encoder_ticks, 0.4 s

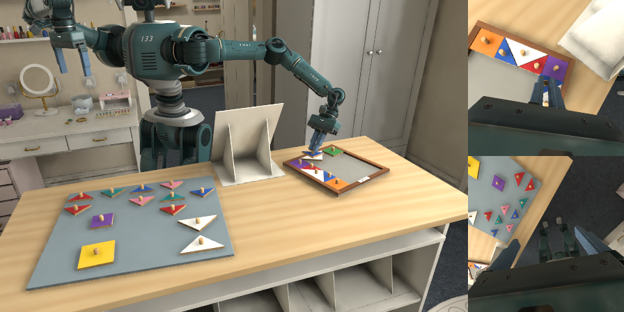R joints 119 10 -91 83 -62 97 -105, 416 18 405, 0 0 -100, 0 -100 0, 110. L joints 92 136 -130 57 -31 70 -119, -41 678 74, 55 -17 -81, -30 -95 0, 11. Torso joints 484. Base. Camera 1074 1006 613, -76 -47 -45, -51 86 -4
3399,2164,1010,2997,1340,3150,850,110,3098,3593,567,2695,1697,2849,693,11,484,0,0,2048

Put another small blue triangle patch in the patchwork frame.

3399,2164,1010,2998,1340,3150,850,110,3159,3581,520,2651,1686,2846,673,0,484,0,0,2048
